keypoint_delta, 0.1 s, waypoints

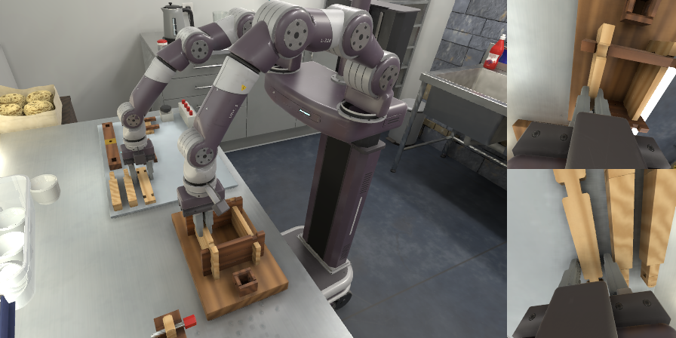R -343 651 848, -1 100 0, -91 -1 -42, 42. L -97 559 535, 0 100 -1, 91 0 42, 11. Base. Camera 673, 2 58 81, 100 -4 0

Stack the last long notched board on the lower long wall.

R502502500459500482535500517 L500499499489501497509501505 B500500500
